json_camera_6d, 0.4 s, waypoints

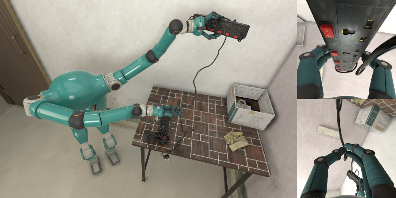R 168 72 912, 100 4 4, -2 -36 93, 0, tips 0 -11 146, 12 3 146, -12 6 148. L 369 -383 848, 99 -8 13, 1 -79 -62, 62, tips 0 38 145, 12 -41 146, -12 -41 146. Camera 972, 0 -73 -68
{"right": {"position": [0.168, 0.072, 0.912], "rotation": [-0.055, 0.931, 0.360, -0.019, -0.361, 0.932], "gripper": 0.000, "thumb": [0.000, -0.011, 0.146], "index": [0.012, 0.003, 0.146], "middle": [-0.012, 0.006, 0.148]}, "left": {"position": [0.369, -0.383, 0.848], "rotation": [-0.149, -0.611, 0.777, 0.014, -0.787, -0.617], "gripper": 0.062, "thumb": [0.000, 0.038, 0.145], "index": [0.012, -0.041, 0.146], "middle": [-0.012, -0.041, 0.146]}}

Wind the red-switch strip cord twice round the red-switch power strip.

{"right": {"position": [0.171, 0.069, 0.894], "rotation": [-0.047, 0.942, 0.332, 0.004, -0.333, 0.943], "gripper": 0.000, "thumb": [0.000, 0.018, 0.128], "index": [0.012, -0.017, 0.134], "middle": [-0.012, -0.020, 0.133]}, "left": {"position": [0.391, -0.373, 0.851], "rotation": [-0.151, -0.666, 0.730, -0.106, -0.723, -0.682], "gripper": 0.047, "thumb": [0.000, 0.008, 0.136], "index": [0.012, -0.015, 0.141], "middle": [-0.012, -0.015, 0.142]}}
